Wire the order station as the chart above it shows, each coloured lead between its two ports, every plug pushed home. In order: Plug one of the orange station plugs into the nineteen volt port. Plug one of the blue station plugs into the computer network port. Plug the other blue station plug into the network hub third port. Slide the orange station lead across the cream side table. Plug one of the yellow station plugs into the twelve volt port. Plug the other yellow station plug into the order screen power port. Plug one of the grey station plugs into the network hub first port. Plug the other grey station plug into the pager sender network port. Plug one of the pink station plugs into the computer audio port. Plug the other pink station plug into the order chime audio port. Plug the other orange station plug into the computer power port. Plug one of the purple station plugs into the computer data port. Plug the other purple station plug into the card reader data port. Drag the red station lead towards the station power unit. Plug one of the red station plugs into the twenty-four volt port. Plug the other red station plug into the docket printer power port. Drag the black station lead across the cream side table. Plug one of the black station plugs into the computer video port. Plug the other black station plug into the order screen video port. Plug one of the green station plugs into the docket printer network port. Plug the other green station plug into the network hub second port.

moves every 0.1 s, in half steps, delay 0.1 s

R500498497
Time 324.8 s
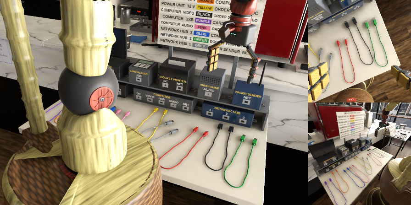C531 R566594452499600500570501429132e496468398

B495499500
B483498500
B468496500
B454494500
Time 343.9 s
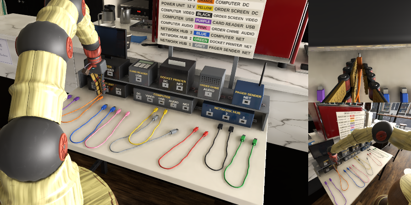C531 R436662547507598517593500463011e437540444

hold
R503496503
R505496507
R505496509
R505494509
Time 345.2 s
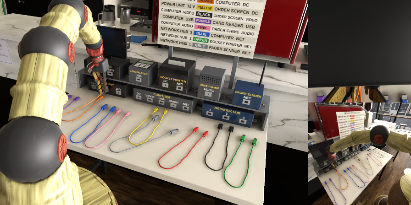C531 R437663551507599516593500463011e438545447

R502494501
R500494497
R499494494
hold
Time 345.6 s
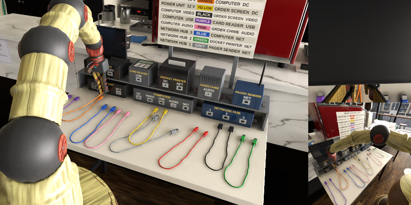C531 R437663551507598516593500463011e438544446

hold
hold
hold
R500494497500500500511
hold
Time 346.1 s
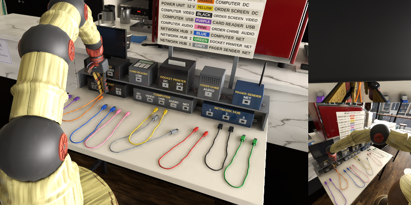C531 R437663551507598517593500463011e437543446

hold
hold
hold
hold
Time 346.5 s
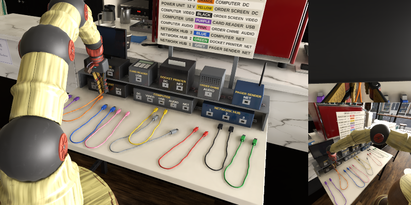C531 R437662551507598517593500463015e437544446

hold
hold
R501488493
R499472486
R503458471
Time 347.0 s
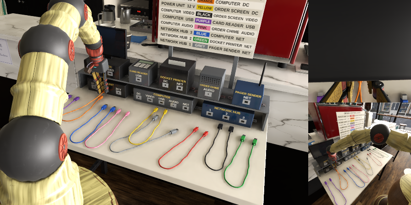C531 R437662551507598517593500463022e437543445

R511452449
R524462427500500500514
R534474412
R542488402
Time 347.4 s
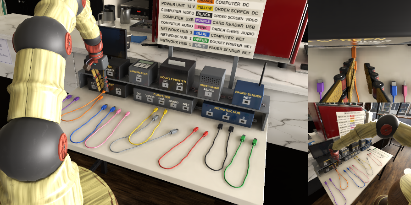C531 R439655542507598518593500463022e439531438

R543494401
R541500404
R537504411
R529508430
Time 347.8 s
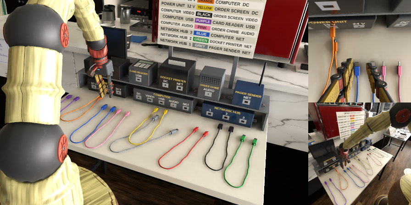C531 R448654522507598518593500463034e443519427

R519510456
R509510476
R502504491
R501498496500502500500
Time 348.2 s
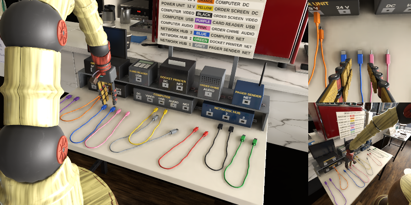C531 R452656512507598518593500463036e445515423

hold
hold
R500496497500500500483
hold
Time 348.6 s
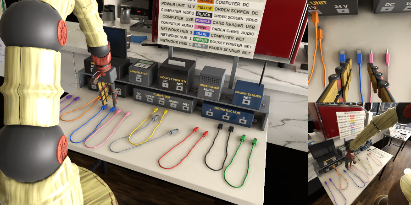C531 R452656512507598517593500463036e445515423

hold
hold
hold
hold
hold
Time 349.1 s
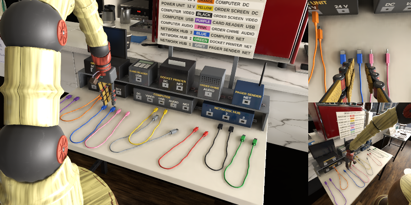C531 R452657512507598517593500463020e445515423

hold
R501504498
R502518501
R503534503
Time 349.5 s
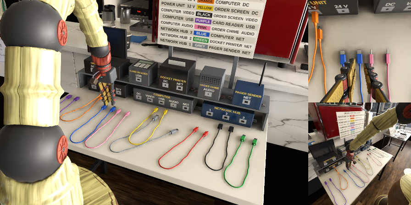C531 R452657512507598517593500463019e445516423

R503544503
R502540501
R501528498
R500512497
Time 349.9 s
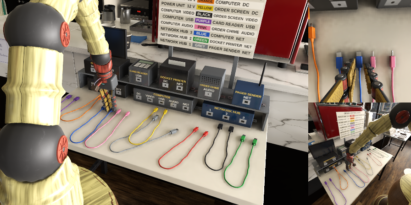C531 R453666513507598517593500463019e445521428

hold
hold
hold
R501498498500500500481
hold
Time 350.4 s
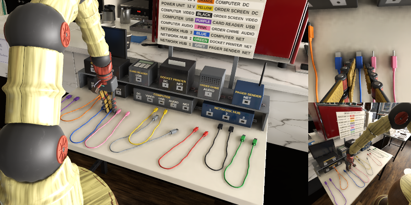C531 R453667513507598517593500463019e446522428

hold
hold
hold
hold
hold
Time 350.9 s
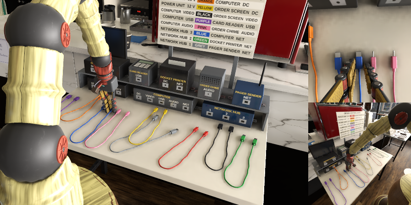C531 R453668513507598517593500463018e446522429

hold
hold
hold
hold
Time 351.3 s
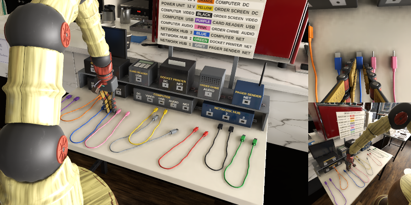C531 R453668513507598517593500463014e446522429

hold
R500476497
R500452497
R498420499
R501400496
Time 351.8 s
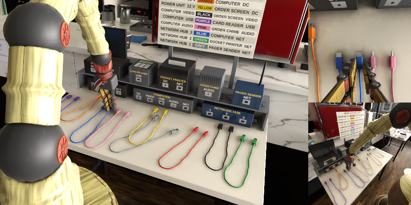C531 R453664513507598517593500463014e445520427

R509388495
R525390492
R553410486
R582436479
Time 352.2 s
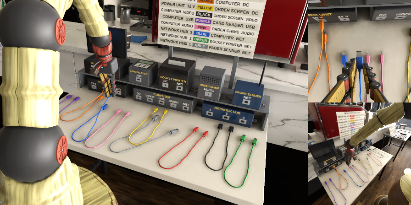C531 R455643513507598518593500463014e446509418

R604466474
R614484472
R614496469
R614496469
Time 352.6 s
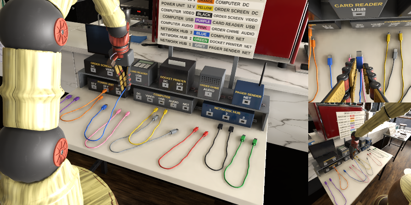C531 R474635508506598517593501463014e455505412

R614496469
R615496471
R615498471
R614498469
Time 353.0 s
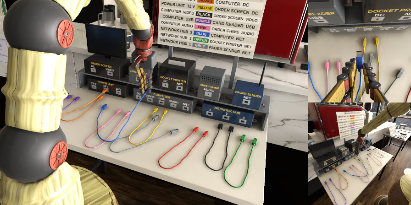C531 R497635503506598518593501463014e465505410

R614498472
R613502474
R603526479
R588550487
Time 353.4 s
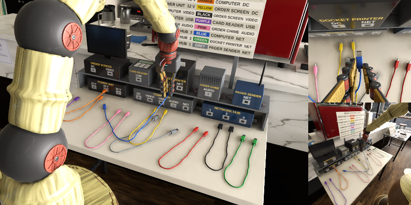C531 R520636498506598517593501463014e476507408

R557582500
R533596514
R516596524
R514576533
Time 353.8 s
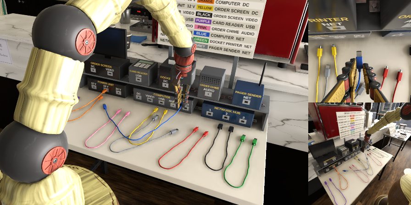C531 R534651497506598517593501463014e486518414

R512546533
R508518528
R503500515
hold
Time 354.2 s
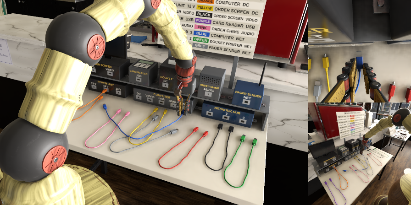C531 R537662503506598517593500463014e489528421

hold
R500496497
R501496498
R503496503
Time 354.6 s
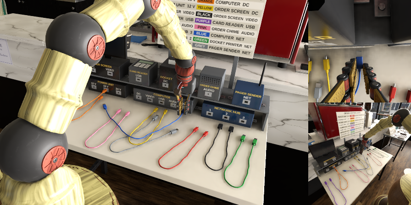C531 R537662505507598517593500463014e489528422

R505498507
R505498509
R505496512
R506494515
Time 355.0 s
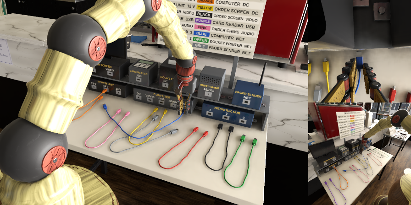C531 R538663506507598517593500463014e490530422

R506494515
R509494518
R507496516
R507496516
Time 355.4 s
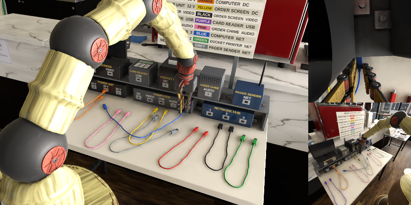C531 R539663509506598516593500463014e490532424

R507496516
hold
hold
R503496503
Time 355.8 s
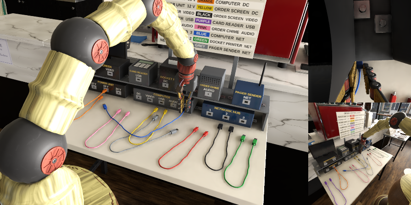C531 R539663510506599516593501463014e491533425

R500496497
hold
R500494497
R500494497
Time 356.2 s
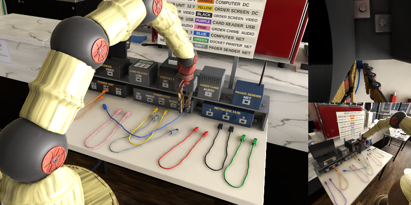C531 R539663510506598517593500463014e490532424

hold
R500494497500502500511
hold
hold
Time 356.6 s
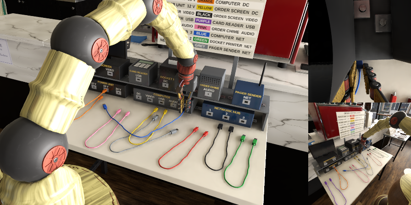C531 R539663510506598517593500463014e490532424

hold
hold
hold
R498494496
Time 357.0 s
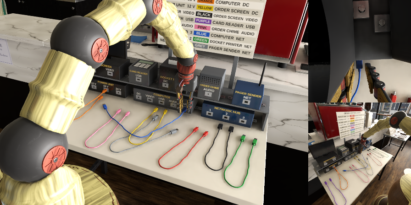C531 R539662510507598517592500462025e490532424

R494480492
R485462490501498498500
R455452491501494498500
R424456494500488500511
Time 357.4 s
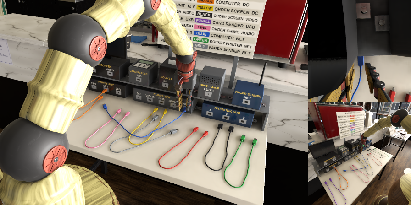C531 R537658509507598518593500463025e489529423

R401472501499482502500
R390486508499476502500
R386496509499472502500
R387496511500470500500
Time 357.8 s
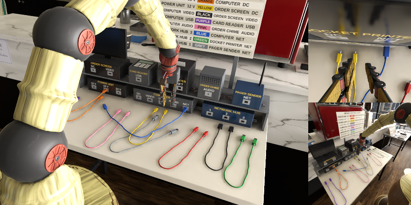C531 R517653510505598518597500476029e479521421

R386496509502468501500
R386496509500466503500
R386496509500466503500
R386498509499466502500
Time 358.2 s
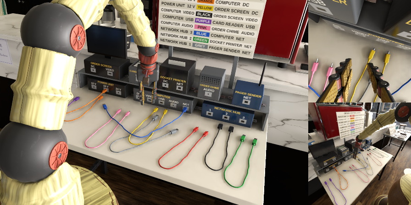C531 R493653512500598519600500498036e469518421

R386498509499466502500
R386496509500466503500
R386496509502468501500
R387496511502472501500
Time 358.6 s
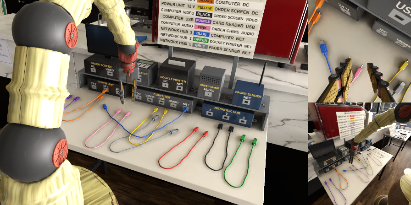C531 R473654515496598518598500519036e459517423

R393498510500476503500
R406502508500480503500
R434510505502486501500
R462512502502492501500
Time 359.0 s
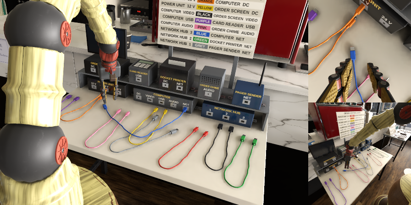C531 R451654517493598517593500536036e449517425

R486508499
R496500499
hold
R500496497
